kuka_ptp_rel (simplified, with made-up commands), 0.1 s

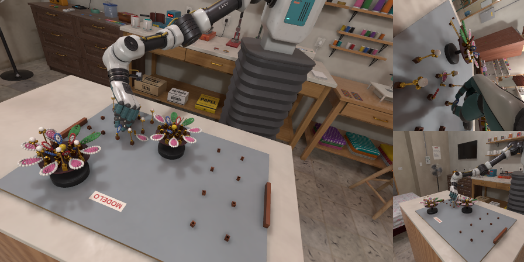R joints 26 48 51 85 -62 -108, 503 -578 56, 45 -23 -86, 53 85 5, 5, tips 15 32 124, 15 61 125, 7 44 71, -10 41 63, -21 40 57. Torso joints 459. Base. Camera 1015 -361 475, -80 5 -60, -7 98 16

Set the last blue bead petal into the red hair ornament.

PTP_REL {A1 -1.27, A2 0.78, A3 2.40, A4 0.35, A5 0.18, A6 1.80}
GRIP(1.2)
